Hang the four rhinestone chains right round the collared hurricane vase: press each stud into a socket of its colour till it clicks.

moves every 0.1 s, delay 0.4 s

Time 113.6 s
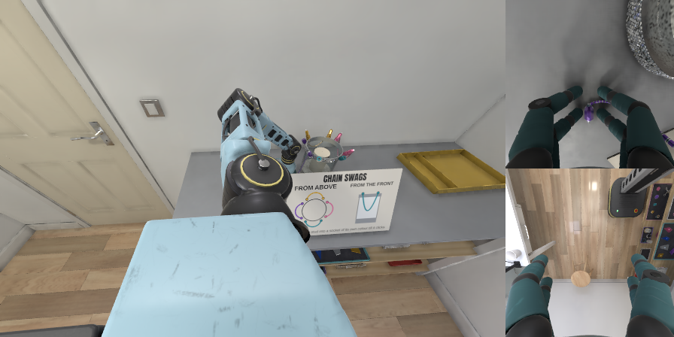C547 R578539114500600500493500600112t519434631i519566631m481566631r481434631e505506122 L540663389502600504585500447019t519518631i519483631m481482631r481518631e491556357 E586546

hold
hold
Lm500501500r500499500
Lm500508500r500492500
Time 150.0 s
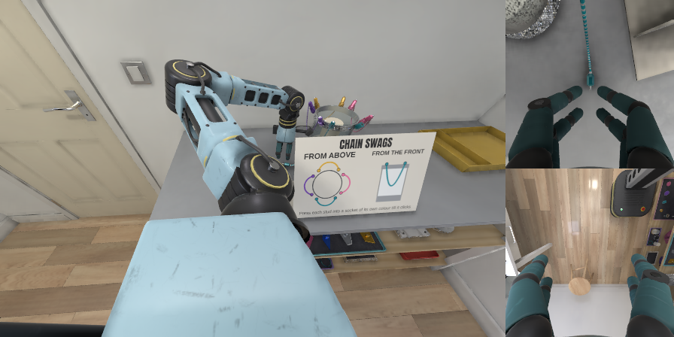C547 R578538114500600500493500600112t519434631i519566631m481566631r481434631e505506122 L532613379504600499474500403020t519518631i519482631m481483631r481518631e465537345 E586546

L517522494501500499500
L511517495
L507512497
L503507498
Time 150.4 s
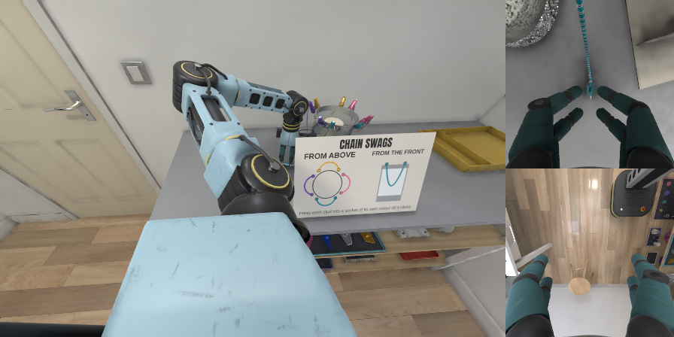C547 R578538114500600500493500600112t519434631i519566631m481566631r481434631e505506122 L536617378504600499474500403020t519518631i519482631m481483631r481518631e468538348 E586546

L501503499500500500500
hold
hold
hold
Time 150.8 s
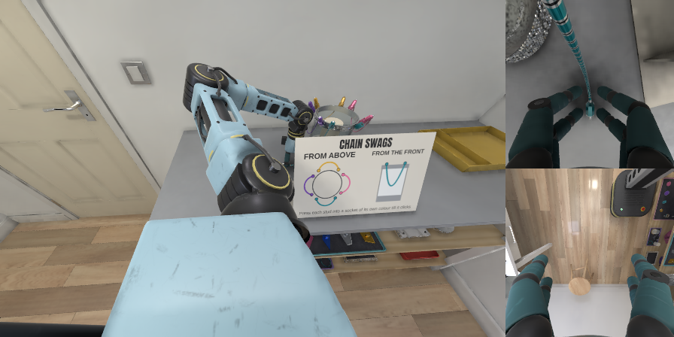C547 R578538114500600500493500600112t519434631i519566631m481566631r481434631e505506122 L541623377504600499474501403020t519518631i519482631m481483631r481518631e473540351 E586546

Lm500508500r500492500
hold
hold
Lm500506499r500493499
Lm500509498r500490498
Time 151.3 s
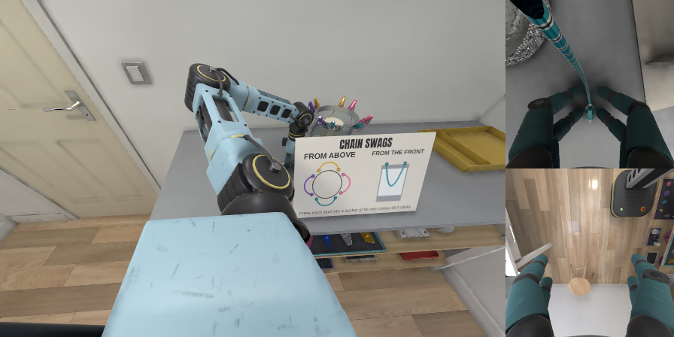C547 R578539114500600500493500600112t519434631i519566631m481566631r481434631e505506122 L541624376504600499474500403020t519518631i519482631m481483631r481518631e473540351 E586546

Lm500512497r500488497
Lr500486496
Lm500514495r500484494
Lm500516493r500484493
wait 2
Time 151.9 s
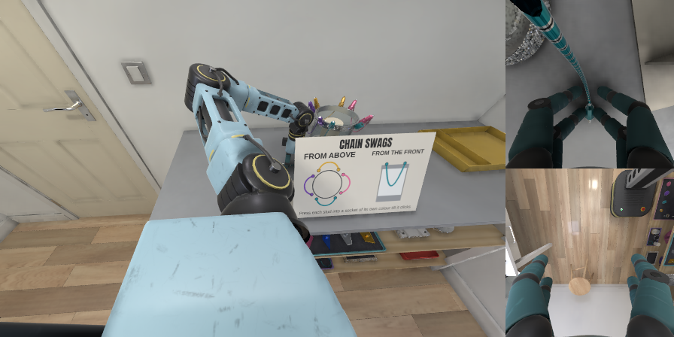C547 R578539114500600500493500600112t519434631i519566631m481566631r481434631e505506122 L541624377504600499474501403020t519518631i519482631m481487633r481513633e473540351 E586546

L500498500
L500493500
L499483500
L499472500500500499500
L499458499500501497500e487498493
L499446499499501496500
L499435499499502495500
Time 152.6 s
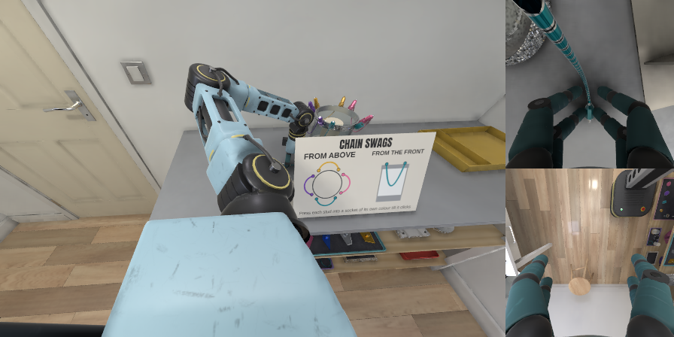C547 R578539114500600500493500600112t519434631i519566631m481566631r481434631e505506122 L541624376504600499474500403020t519518631i519482631m481488633r481512633e473540351 E586546

L499428500498502494500
L500424498498503492500
L503423495497504489500
L509425489497505484500e490505495
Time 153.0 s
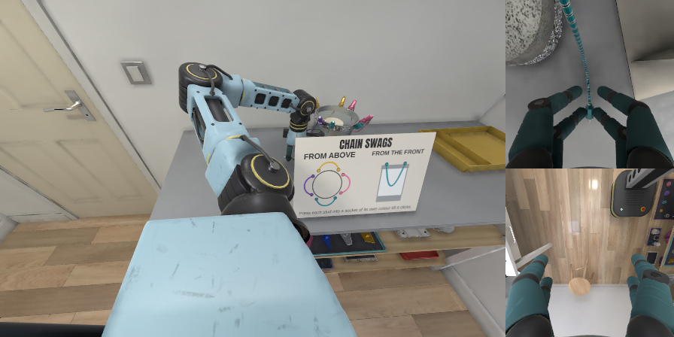C547 R578539114500600500493500600112t519434631i519566631m481566631r481434631e505506122 L541612376506600499473501404020t519518631i519482631m481488633r481512633e469539349 E586546

L516429482496507479500
L524433475496508474500
L530437471496509470500
L535443470497509468500
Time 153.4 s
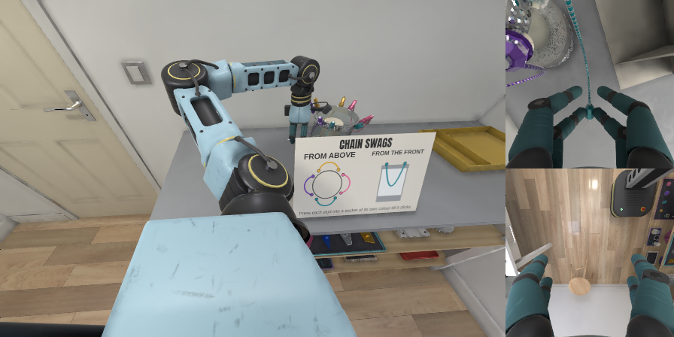C547 R578539114500600500493500600112t519434631i519566631m481566631r481434631e505506122 L542588376515599497471502404020t519518631i519482631m481488633r481512633e464537345 E586546

L538450472497509468500
L543461477498508469500
L547472483499508471500
L551482488499506473500
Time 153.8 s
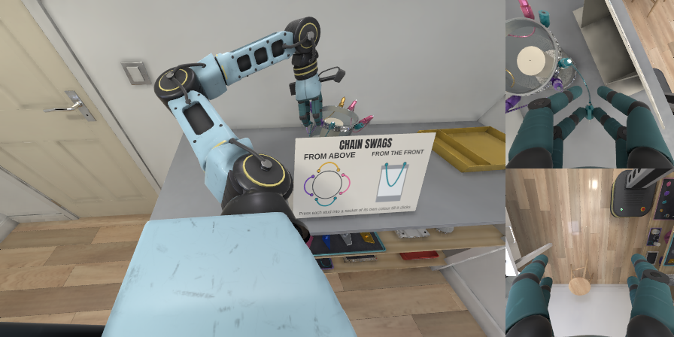C547 R578539114500600500493500600112t519434631i519566631m481566631r481434631e505506122 L548569370535593493465506406020t519518631i519482631m481488633r481512633e462541344 E586546

L553489492500505475500
L552496497500504478500
L549502501500503481500
L544510506500502484500
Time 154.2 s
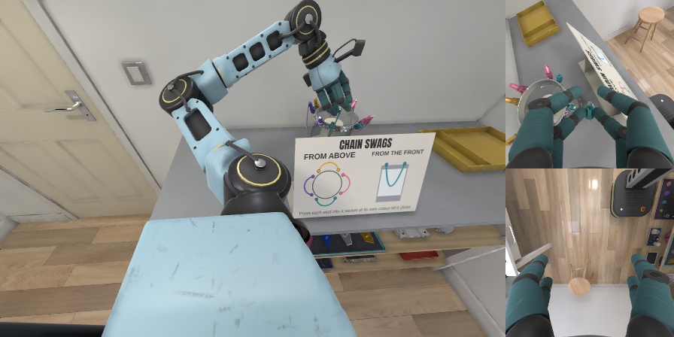C547 R578539114500600500493500600112t519434631i519566631m481566631r481434631e505506122 L563553361566574485460518410020t519518631i519482631m481488633r481512633e463546346 E586546

L539518510501502488500
L535525515501501491500
L532528517501500493500
L527528519501500494500
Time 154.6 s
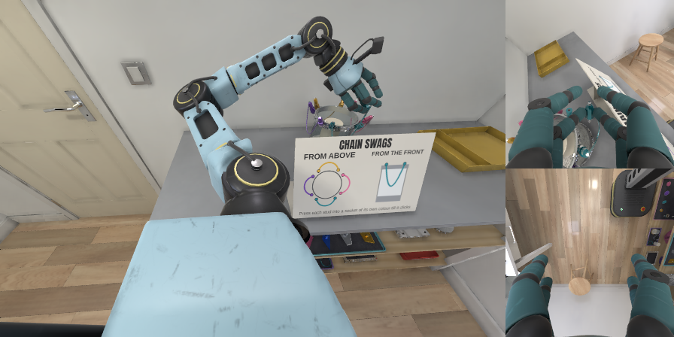C547 R578539114500600500493500600112t519434631i519566631m481566631r481434631e505506122 L578550360579558482460526412020t519518631i519482631m481488633r481512633e468549350 E586546

L521527519
L511523519500500497500
L503519517500499498500
L497513513
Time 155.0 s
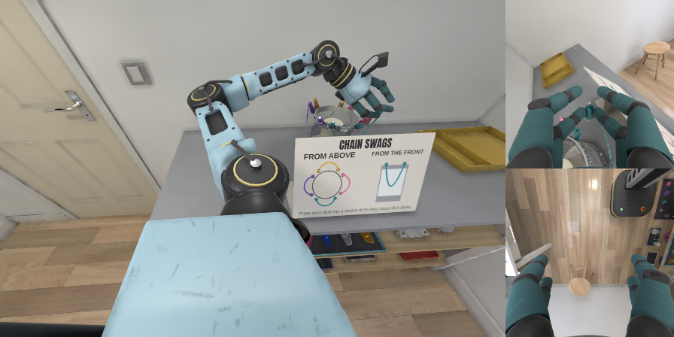C547 R578539114500600500493500600112t519434631i519566631m481566631r481434631e505506122 L592557363586547479462532413020t519518631i519482631m481488633r481512633e474551353 E586546

L495509509
hold
hold
L499500501
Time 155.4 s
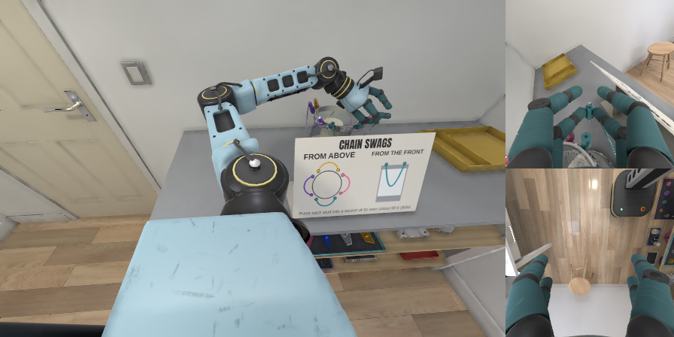C547 R578539114500600500493500600112t519434631i519566631m481566631r481434631e505506122 L597564369588543479463533413020t519518631i519482631m481488633r481512633e478552354 E586546

hold
hold
hold
hold
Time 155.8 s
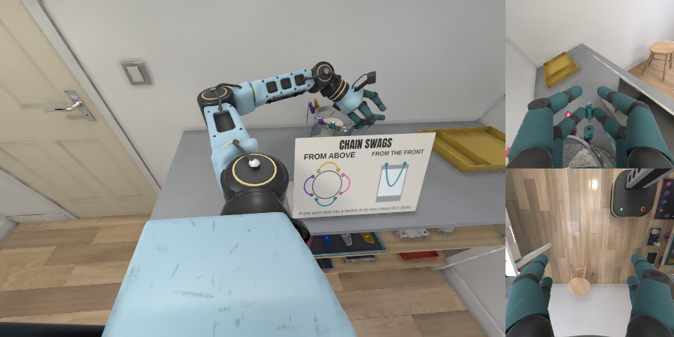C547 R578539114500600500493500600112t519434631i519566631m481566631r481434631e505506122 L596567372588543480464534413020t519518631i519482631m481488633r481512633e478553354 E586546

hold
L497501500
L495504502
L494507504
L494509505
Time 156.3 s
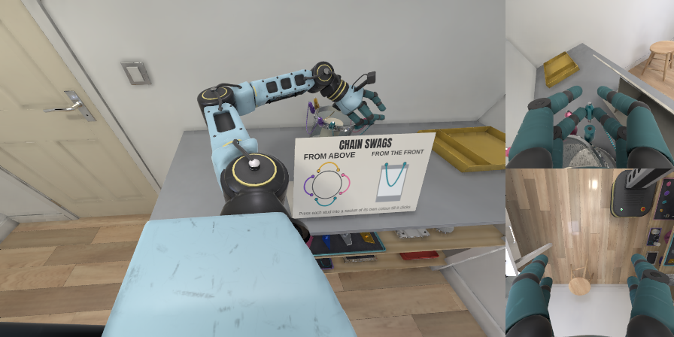C547 R578539114500600500493500600112t519434631i519566631m481566631r481434631e505506122 L597567372588543480464534413020t519518631i519482631m481488633r481512633e478553354 E586546

L494509505
L495507504
L497505503
hold
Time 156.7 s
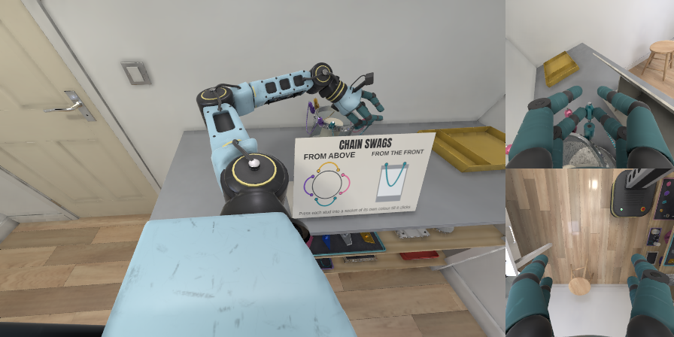C547 R578539114500600500493500600112t519434631i519566631m481566631r481434631e505506122 L596568373588543480464534413020t519518631i519482631m481488633r481512633e477553354 E586546

hold
hold
hold
hold
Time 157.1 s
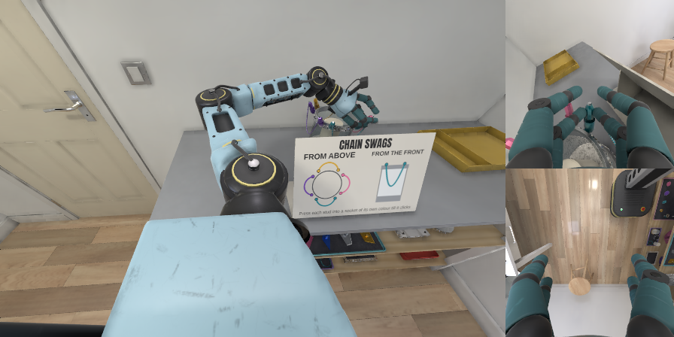C547 R578539114500600500493500600112t519434631i519566631m481566631r481434631e505506122 L594571374588543480464534413020t519518631i519482631m481488633r481512633e477553354 E586546

hold
Lm500502499r500498499
Lm500501500r500499500
Lt500501500i500499500m500499500r500501500
Lt500504500i500496500m500498500r500503500
Lt500503500i500497500m500497499
Lt500499500i500499500
L499499499t500499500i500501500m500493499r500507499
Lm500495499r500505498
Lm500497499
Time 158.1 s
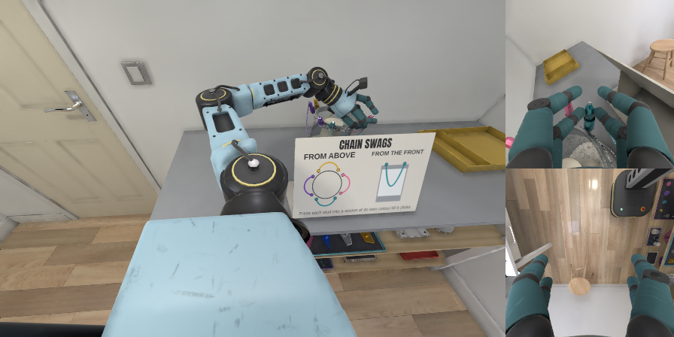C547 R578539114500600500493500600112t519434631i519566631m481566631r481434631e505506122 L594571375588543480464534413022t519519631i519481631m481485633r481515633e477553354 E586546

Lr500501499
L499498499
L501495497m500501500r500499500
L504492495
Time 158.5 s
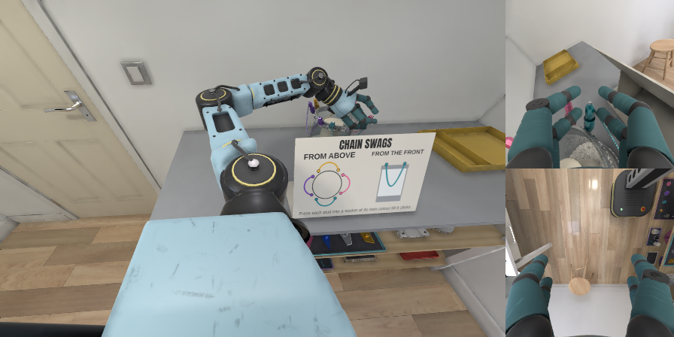C547 R578539114500600500493500600112t519434631i519566631m481566631r481434631e505506122 L594571375588543480464534413023t519519631i519480631m481480632r481520632e477553354 E586546

L506489492
L507489492
L506491493
L503495496
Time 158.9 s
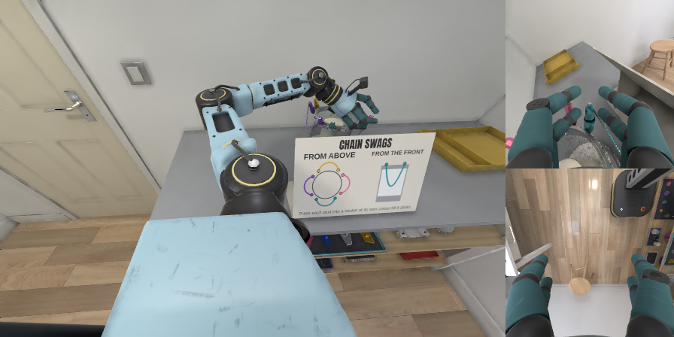C547 R578539114500600500493500600112t519434631i519566631m481566631r481434631e505506122 L594571374588543480464534413023t519520631i519481631m481480631r481520631e477553354 E586546

hold
hold
hold
hold
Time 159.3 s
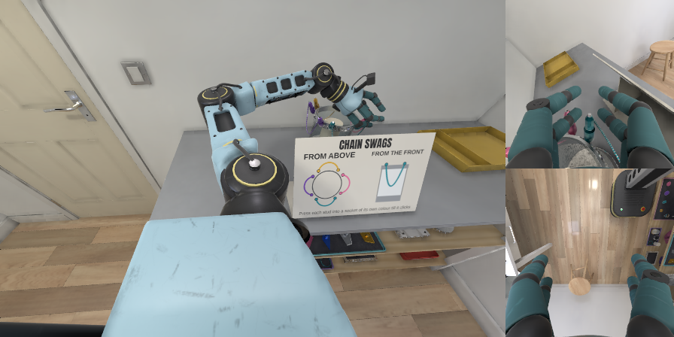C547 R578539114500600500493500600112t519434631i519566631m481566631r481434631e505506122 L597567372588543480464534413023t519520631i519481631m481480631r481520631e478552354 E586546

hold
L498499499
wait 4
Lm500511499r500489499
hold
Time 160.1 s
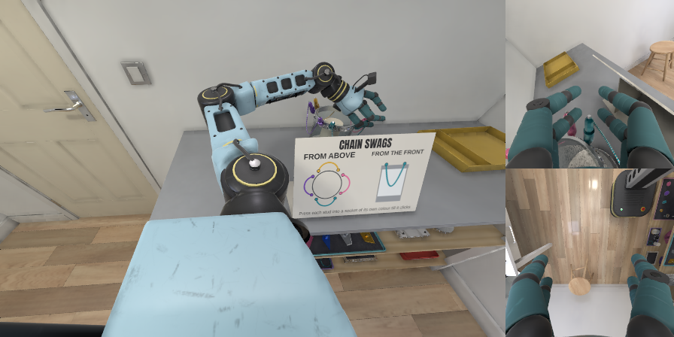C547 R578539114500600500493500600112t519434631i519566631m481566631r481434631e505506122 L597567372588543480464534413023t519520631i519481631m481481631r481520631e478552354 E586546

Lm500512498r500488498
Lm500508498r500492498
hold
hold
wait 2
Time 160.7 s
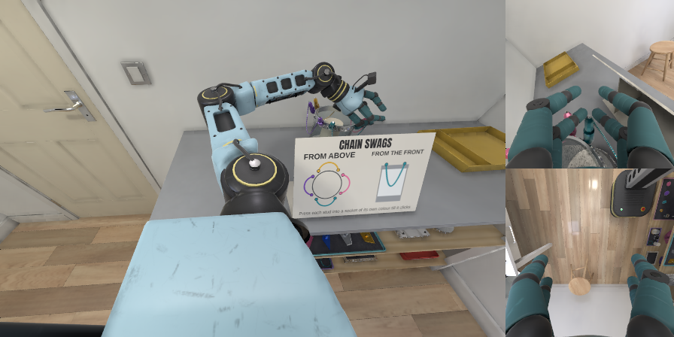C547 R578539114500600500493500600112t519434631i519566631m481566631r481434631e505506122 L597567372588543480464534413023t519520631i519481631m481490630r481510630e478552354 E586546

hold
hold
L498501501
L497504502
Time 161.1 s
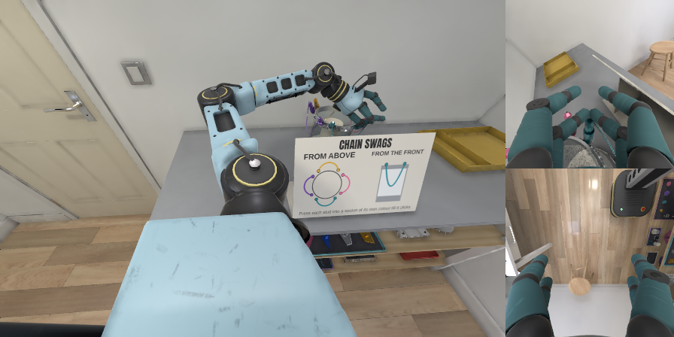C547 R578539114500600500493500600112t519434631i519566631m481566631r481434631e505506122 L597567372588543480464534413023t519520631i519481631m481493630r481507630e478552354 E586546

L497505503
L496506504
L496507504m500504499
L496508505m500507498r500496499
Lm500509497r500493498
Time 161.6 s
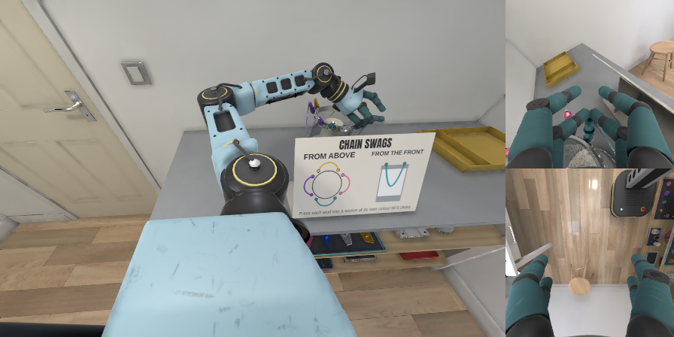C547 R578539114500600500493500600112t519434631i519566631m481566631r481434631e505506122 L597568372588543480464534413023t519520631i519481631m481493630r481507630e478552354 E586546

Lm500512495r500491497
Lm500515493r500490496
R499498504 Lm500516492r500488495
Lr500487493
